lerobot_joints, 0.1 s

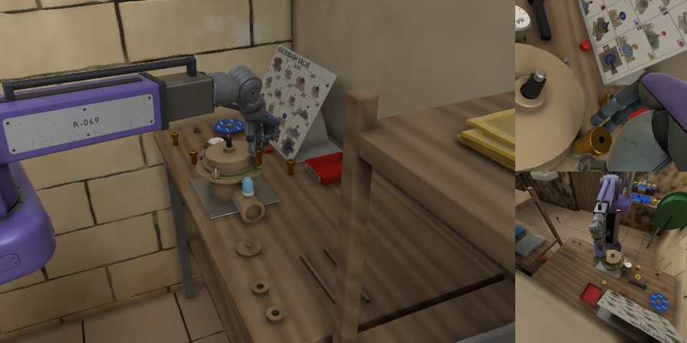R joints -3 86 90 17 -59 -35, 687 85 145, -8 -6 -99, 84 53 -10, 33, tips 15 24 122, 24 72 123, 6 72 123, -8 31 78, -18 32 70. Torso joints 702. Base. Camera 89 -831 694, 48 73 -49, 83 -56 -4
{"j1.pos": -2.5, "j2.pos": 85.5, "j3.pos": 90.4, "j4.pos": 17.2, "j5.pos": -58.9, "j6.pos": -35.5, "grip.pos": 35, "thumb_x.pos": 15.3, "thumb_y.pos": 23.8, "thumb_z.pos": 121.7, "index_x.pos": 24.0, "index_y.pos": 71.7, "index_z.pos": 123.1, "middle_x.pos": 6.2, "middle_y.pos": 71.7, "middle_z.pos": 123.0, "ring_x.pos": -8.2, "ring_y.pos": 31.2, "ring_z.pos": 78.2, "little_x.pos": -17.9, "little_y.pos": 31.8, "little_z.pos": 69.7, "t1.pos": 701.5, "forward.pos": 0.0, "left.pos": 0.0, "turn_left.pos": 0.0}

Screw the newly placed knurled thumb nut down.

{"j1.pos": 0.4, "j2.pos": 85.8, "j3.pos": 131.4, "j4.pos": 29.7, "j5.pos": -72.8, "j6.pos": -69.1, "grip.pos": 35, "thumb_x.pos": 15.2, "thumb_y.pos": 23.4, "thumb_z.pos": 121.7, "index_x.pos": 24.0, "index_y.pos": 71.6, "index_z.pos": 123.1, "middle_x.pos": 6.2, "middle_y.pos": 72.1, "middle_z.pos": 122.6, "ring_x.pos": -8.2, "ring_y.pos": 30.9, "ring_z.pos": 77.4, "little_x.pos": -17.7, "little_y.pos": 32.0, "little_z.pos": 70.0, "t1.pos": 701.5, "forward.pos": 0.0, "left.pos": 0.1, "turn_left.pos": 0.0}
